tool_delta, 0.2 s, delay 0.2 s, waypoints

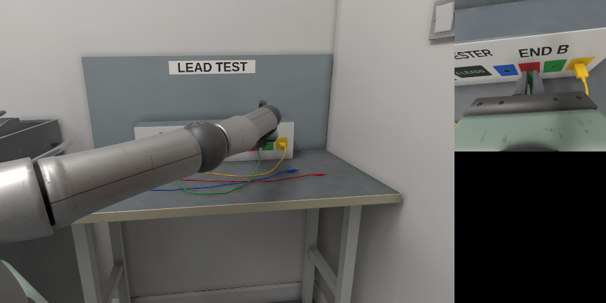R 100 256 1036, -9 56 82, 99 1 11, 11. Camera 334, 0 27 96, 100 2 0

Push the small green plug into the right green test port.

R506499510499500500489
